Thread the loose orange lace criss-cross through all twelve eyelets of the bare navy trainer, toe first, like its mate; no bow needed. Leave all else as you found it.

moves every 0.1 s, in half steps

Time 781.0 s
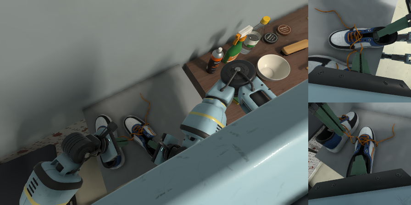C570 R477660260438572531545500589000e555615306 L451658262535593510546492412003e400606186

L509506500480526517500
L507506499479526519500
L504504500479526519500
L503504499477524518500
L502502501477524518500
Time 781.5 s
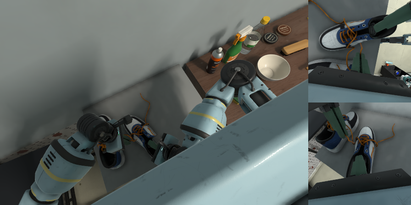C570 R477661260438572531545500589000e555615306 L453659262519597484527479406003e407603202

L499502502480526517500
L496502503480526517500
L494500504479526519500
L495500504480524517500e542474544
L496500503488514510500
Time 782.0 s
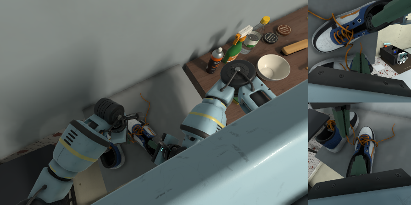C570 R477661260438572531545500589000e555615306 L452659262500594465511465407003e418599214

L497498501495506504500
hold
hold
hold
hold
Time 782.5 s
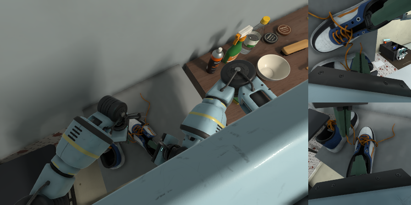C570 R477661260438572531545500589000e555615306 L451659262495592461508462408003e419597216

hold
R500512500 L501500507505506489500
R500524500 L502500514509514478500
R504528497 L503500515511516474500
R505520494 L507502513511516474500
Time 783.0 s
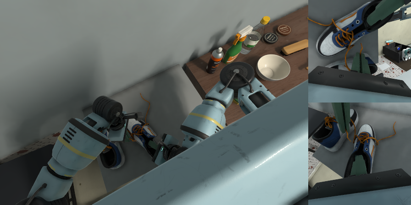C570 R477664260438572531545500589000e556618306 L452659265504594466496467406003e417599214

R505510496 L510506512511516474500
L511510510510516476500
L508508506506510485500
hold
hold
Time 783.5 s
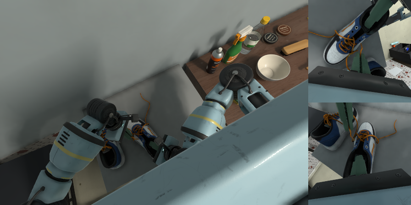C570 R478666259438572531545500589000e556619306 L454661267516594471481474405003e415603212

hold
hold
hold
hold
L504500502
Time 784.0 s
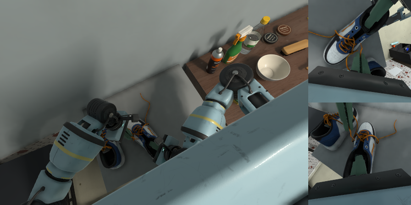C570 R478666260438572531545500589000e556619306 L454661267516594471481474405003e415603212

L505500503
L505500503
L505502503
hold
hold
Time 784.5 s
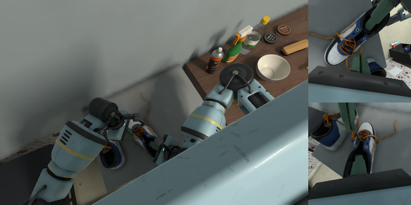C570 R478666260438572531545500589000e556619306 L455661267516594471481474405003e416603212

hold
hold
L500504500
L503506499
L503508499
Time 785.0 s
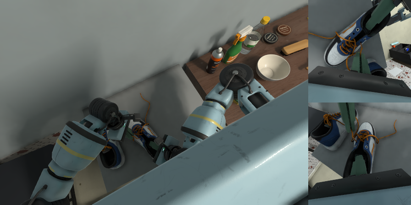C570 R478666260438572531545500589000e556619306 L455661267516594471481474405003e416603212

L504506500
L504506500
L506504501
L504502500
hold
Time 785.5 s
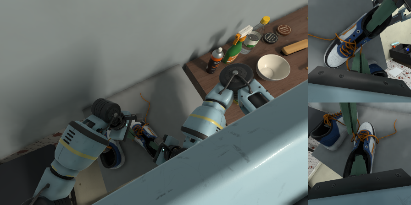C570 R478666260438572531545500589000e556619306 L457663267516595471481474405003e417604213

hold
L501504498499494493500
L502508496498488486500
L500512496498486481500
L500510496498486481500
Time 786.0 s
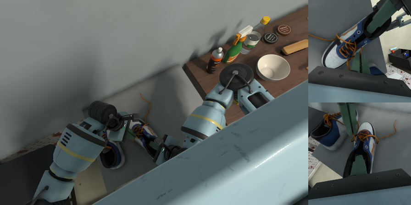C570 R478666260438572531545500589000e556619306 L457664267524593472485475404003e415607210

L505508496498484481500
L506508496498484481500
L506508496498484481500
L506504496500482482500
L504502497
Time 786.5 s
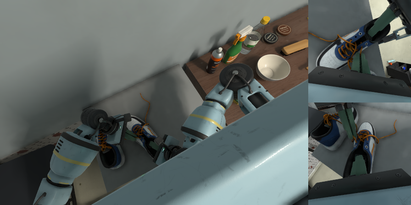C570 R478666260438572531545500589000e556619306 L458666266545586477496476403003e411613205

hold
hold
hold
hold
hold
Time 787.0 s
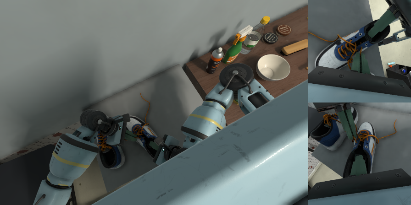C570 R478666260438572531545500589000e556619306 L459666266546586478497476403003e411613204

L504500497499494497500
L508502497496488494500
L508502497496482494500
R501500498 L508502497496482495500
R510492489500498500500 L505500498496488498500
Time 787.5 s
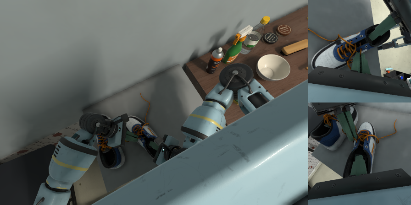C570 R478666259438572531545500589000e556619305 L460667265551584481506474403003e409615202

R518488482500494500500
R520492483
R516502486e496500498
R510514489
R504524493
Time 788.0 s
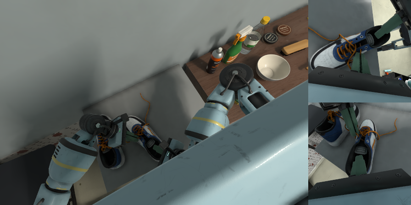C570 R482665255437572529543500591000e556619305 L460667265552583482509473404003e409615201

R497526501
R494520508
R491512513
R486506518
R486494518
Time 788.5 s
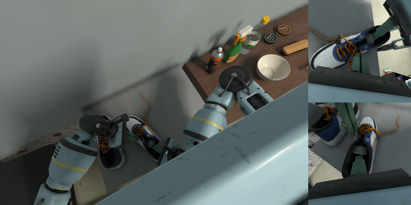C570 R480669257437572529543500590000e557621305 L461667265552583482509473404003e409615202

R489482512
R493484505
hold
hold
R500500500
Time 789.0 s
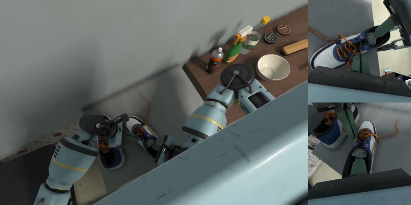C570 R478667259437572529543500590000e557619306 L460667265552583482509473404003e409615202

hold
hold
hold
L497500501
hold
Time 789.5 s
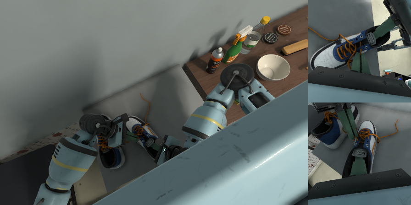C570 R478667259437572529543500590000e557619306 L460667265552583482509473404003e409615201

L497498501500500500510
hold
hold
hold
L500500500
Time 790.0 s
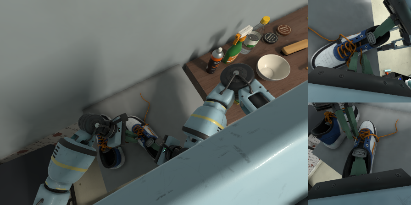C570 R478667259437572529543500590000e557619306 L460666265552583482509473404013e409614201

L496488500
L492478503501496498500
L497478505501484494500e488490485
L504486505501472489500
L509490505500468487500
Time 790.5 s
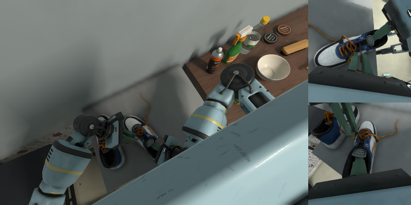C570 R478667259437572529543500590000e557619306 L460662266557581488518474405013e407613198

L509492505500466487500
L512494506502466488500
L513494505502466488500
L515494506502466488500
L515494506502466488500
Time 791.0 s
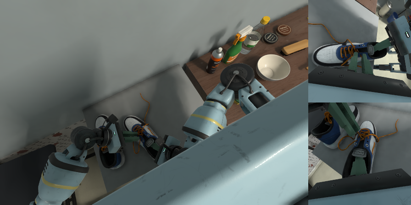C570 R478667259437572529543500590000e557619306 L463661267566575507541472413013e403616189

L515496506500466487500
L515496506500466487500
L515498506502470488500
L515502506503476490500
L515510506500486496500
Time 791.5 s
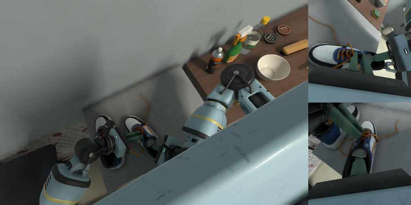C570 R478667259437572529543500590000e557619306 L467660269569567528561467428013e400619181

L514518503
L510514503
hold
hold
hold
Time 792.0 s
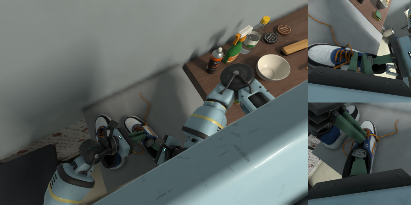C570 R478667259437572529543500590000e557619306 L469663269568566531564466431013e401620182

hold
hold
hold
hold
hold
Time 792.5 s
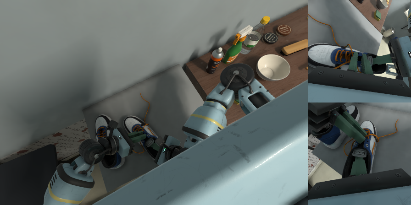C570 R478667259437572529543500590000e557619306 L469663269568566531564466431013e401620182

L495502504
L494504508e500496504
L493504510
L493504510
hold
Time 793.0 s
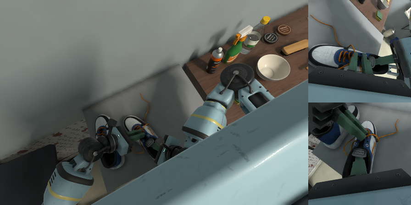C570 R478667259437572529543500590000e557619306 L468663271568566531564466431013e401620183

L499502502
hold
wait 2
L503502499
L503504499
L503508499
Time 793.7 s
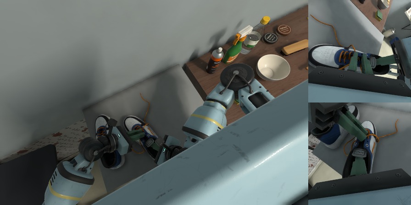C570 R478667259437572529543500590000e557619306 L468664271568566531564466431013e401620183

L503508499
hold
hold
hold
hold
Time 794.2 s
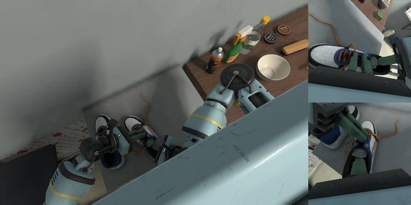C570 R478667259437572529543500590000e557619306 L468665271568566531564466431013e401621183

hold
hold
hold
hold
hold
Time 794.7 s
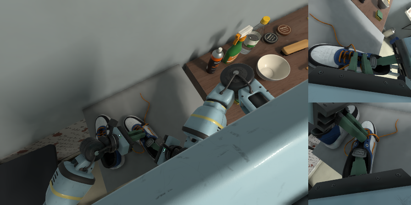C570 R478667259437572529543500590000e557619306 L468665271568566531564466431013e401621183

hold
hold
hold
hold
L501502498
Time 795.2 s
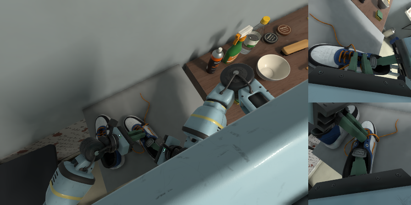C570 R478667259437572529543500590000e557619306 L468665271568566531564466431013e401621183

L502504496
L505502494
L506500492
L508500493500500500500
L508500493
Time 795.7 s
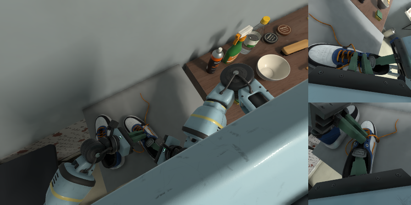C570 R478667259437572529543500590000e557619306 L469665270568566532564467431013e401621182

L509500491
L509500491
L509500491498500499500
L509500491
L507502490
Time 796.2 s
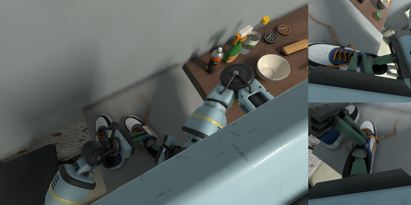C570 R478667259437572529543500590000e557619306 L471664269568566532565467431014e401620181

L505502494
hold
hold
hold
hold
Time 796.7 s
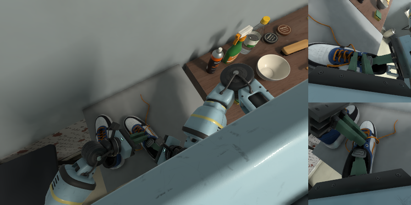C570 R478667259437572529543500590000e557619306 L471664269568566532565467431014e401620181

hold
hold
hold
R499496502
R496494503e497488501
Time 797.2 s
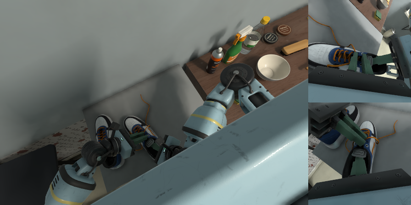C570 R478666259437572529543500590000e557619306 L471664269568566532565467431014e401620181

hold
hold
L504502497
L500498500
L499492502
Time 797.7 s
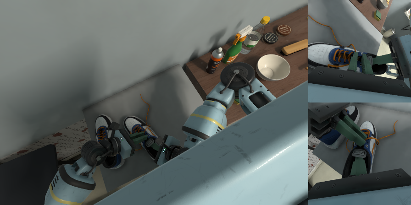C570 R478666259437572529543500590000e557618306 L471664269568566532564467431013e401620181

L499490502
L499492502
hold
hold
hold
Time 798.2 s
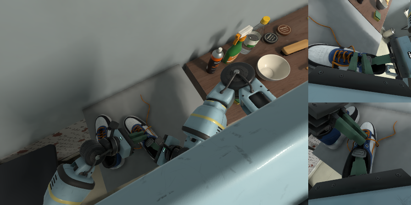C570 R478666259437572529543500590000e557618306 L470662269568566532564466431013e401619182

hold
hold
hold
hold
hold
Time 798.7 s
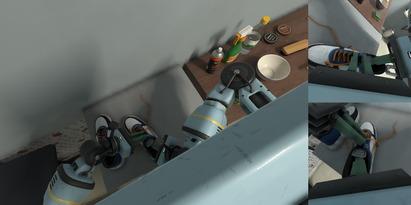C570 R478666259437572529543500590000e557618306 L470662269568566532564466431013e401619182

hold
hold
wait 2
L500502500
L498506499
L498508499
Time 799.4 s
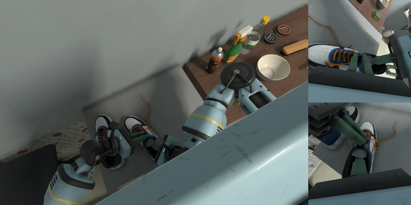C570 R478666259437572529543500590000e557618306 L470663269568566532564466431013e401620182

L501508498
L501508498
L501510498
L500500500
hold
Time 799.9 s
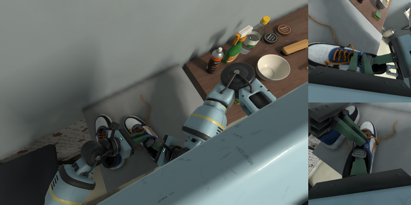C570 R478666259437572529543500590000e557618306 L470663268569566532564466431013e401620181

L499500502
R500500500
hold
hold
L496494503
L495490504
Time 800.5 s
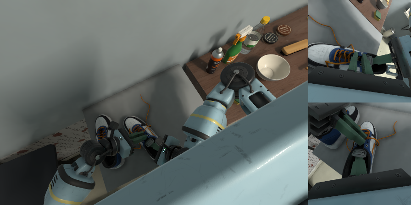C570 R478666259437572529543500590000e557618306 L470663269568566532564466431013e401620181

L491494509
L489502512
L491504509
hold
L499500502
hold
L500500500
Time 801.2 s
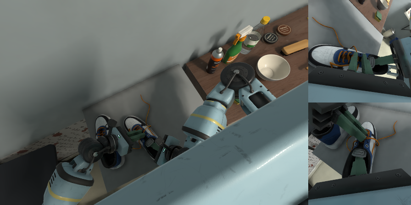C570 R478666259437572529543500590000e557618306 L468663271568566532564466431013e401620182

L505500496
L509498491
L510498489
L507500490
L505506496
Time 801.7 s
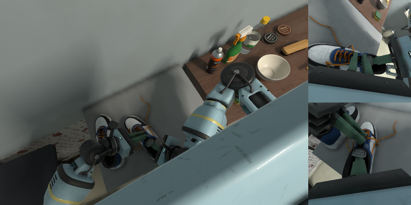C570 R478666259437572529543500590000e557618306 L470662269568566532564466431013e401620181

L504508497
hold
L500502500500500500503
L497502501
L497504501500500500503
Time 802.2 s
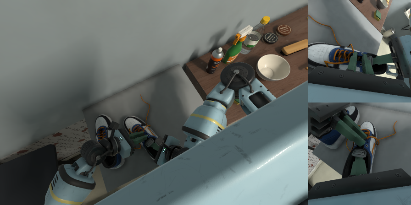C570 R478666259437572529543500590000e557618306 L470663269568566532564466431016e401620181

L496504503
L498502504500500500503
L498504504
hold
L497502501
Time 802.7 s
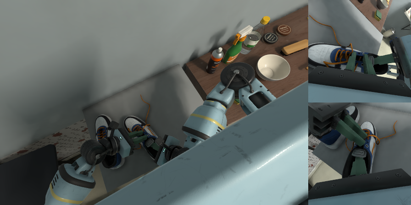C570 R478666259437572529543500590000e557618306 L470664269569566532564466431022e401621182

hold
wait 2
L499496502
L498490504500500500490
L499488502
L501492498
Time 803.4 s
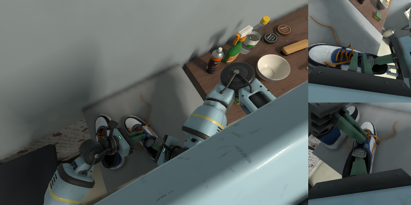C570 R478666259437572529543500590000e557618306 L469663270569566532564466431012e401620182

L505496496
L505500496
hold
hold
hold
L500502500
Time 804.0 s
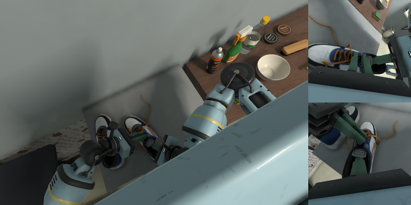C570 R478666259437572529543500590000e557618306 L470662269569566532564466431012e401620181

L503504499
L503506499
L504508497
L501508498
L501508498
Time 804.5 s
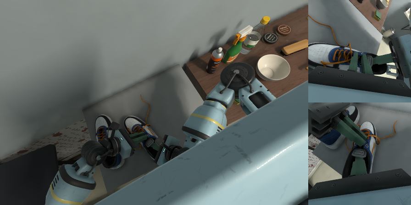C570 R478666259437572529543500590000e557618306 L470664269569565532564466431012e401621181

L501508498
R500500500 L500500500
hold
hold
hold
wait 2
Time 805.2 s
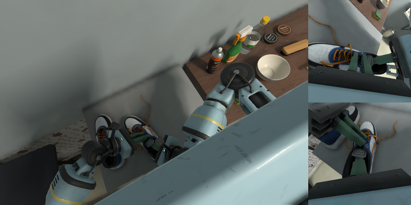C570 R478666259437572529543500590000e557618306 L471664269569566532564466431012e401621181

L498500499500500500497
L498502499
hold
L500502500
L500502500500500500492
